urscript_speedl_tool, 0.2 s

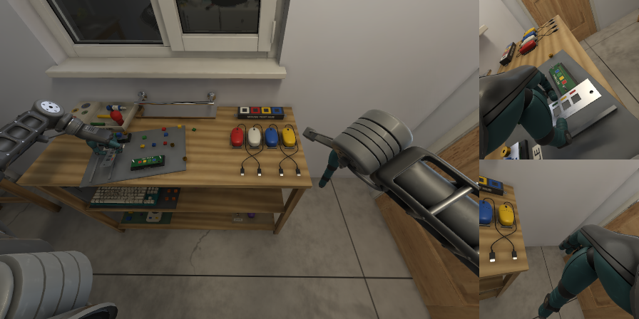R 244 389 267, 0 100 0, 65 0 76, 96, tips 15 -12 123, 21 106 124, 4 106 125, -13 107 122. L -513 564 457, 5 100 -6, -99 4 -10, 21, tips 17 -21 107, 17 -71 108, 6 -44 64, -10 -42 57. Camera 624, 0 80 61, 100 0 0

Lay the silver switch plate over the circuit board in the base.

speedl(in_tool([0.000, 0.000, 0.000, 0.00, 0.00, 0.00]), a=5) # right
rq_move(0) # right
set_thumb([0.000, 0.000, 0.000]) # right
set_index([0.000, 0.000, 0.000]) # right
set_middle([0.000, 0.000, 0.000]) # right
set_ring([0.000, 0.000, 0.000]) # right
speedl(in_tool([0.012, -0.112, 0.001, -0.08, 0.00, 1.10]), a=5) # left
rq_move(238) # left
set_thumb([0.000, 0.000, 0.000]) # left
set_index([0.000, 0.000, 0.000]) # left
set_middle([0.000, 0.000, 0.000]) # left
set_ring([0.000, 0.000, 0.000]) # left
